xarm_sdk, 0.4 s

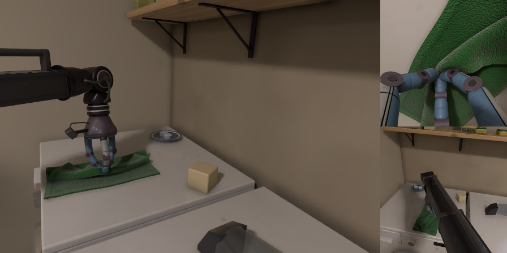R 426 -728 34, -17 1 -99, 99 -1 -17, 4, tips 0 -19 143, 5 -3 146, -4 -3 146. Camera -232 -607 362, 81 -50 -30, -51 -86 4
arm.set_servo_cartesian([425.7, -728.1, 33.8, -170.4, -0.2, 89.6])
arm.set_gripper_position(22)
arm.move_thumb(0.0, -18.7, 142.7)
arm.move_index(5.1, -2.8, 145.9)
arm.move_middle(-4.0, -2.9, 146.0)

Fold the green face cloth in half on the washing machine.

arm.set_servo_cartesian([420.6, -727.8, 33.7, -169.8, -0.2, 89.6])
arm.set_gripper_position(163)
arm.move_thumb(0.0, -3.7, 134.7)
arm.move_index(-21.9, -13.8, 120.9)
arm.move_middle(23.0, -14.8, 121.0)
